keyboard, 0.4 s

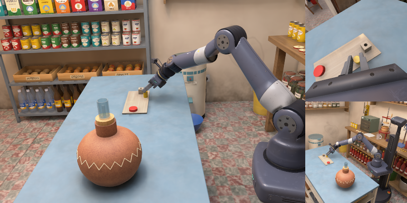R -66 571 1333, -69 68 26, 36 0 93, 22. Base. Camera 1426, -2 44 90, 100 5 0

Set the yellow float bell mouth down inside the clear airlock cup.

> a1 r21 s8 x11
